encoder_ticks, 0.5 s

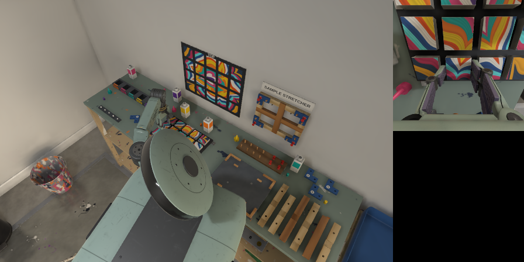R joints -77 97 86 66 85 97 116, 682 442 33, 0 0 -100, -96 27 0, 52. Torso joints 609. Base. Camera -117 -196 1162, 57 30 -77, 42 -91 -4
1166,3153,3024,2802,3017,3147,3370,52,609,0,0,2048

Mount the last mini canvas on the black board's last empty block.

1146,3184,3003,2808,2995,3178,3378,92,609,0,0,2048
